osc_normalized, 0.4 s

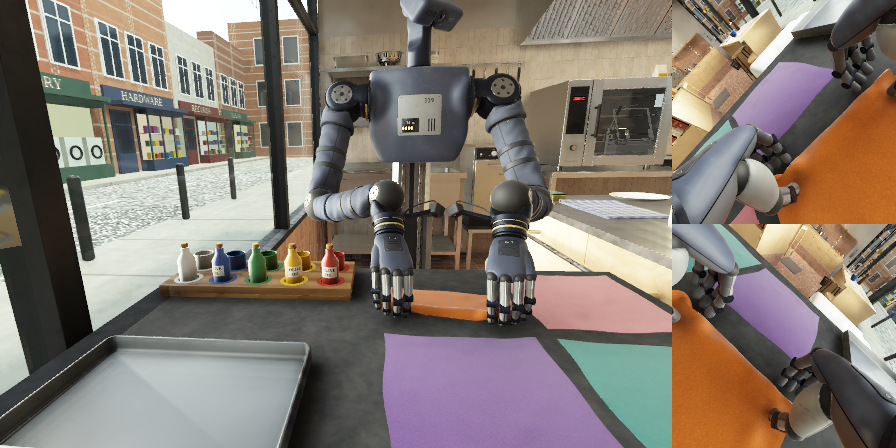R 567 -75 16, 1 0 -100, 100 9 1, 31, tips 15 24 124, 21 69 125, 4 70 125, -13 68 121, -28 70 109. L 582 96 16, 1 0 -100, -96 28 -1, 28, tips 15 -26 124, 21 -68 125, 4 -70 125, -13 -68 122, -28 -70 109. Base. Camera 1192 -116 325, -97 -12 -23, -12 99 -2

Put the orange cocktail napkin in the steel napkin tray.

[-0.021, -0.004, -0.005, 0.000, 0.000, 0.000, 0.60, 0.002, 0.020, 0.000, 0.000, -0.031, 0.000, 0.000, -0.031, 0.000, 0.000, -0.027, 0.000, -0.001, -0.027, 0.000, -0.025, 0.005, 0.001, 0.000, 0.000, 0.000, 0.66, 0.001, -0.051, -0.006, 0.000, 0.039, -0.007, 0.000, 0.016, 0.000, -0.003, 0.042, 0.000, -0.001, 0.043, -0.003, 0.000, 0.000, 0.000]
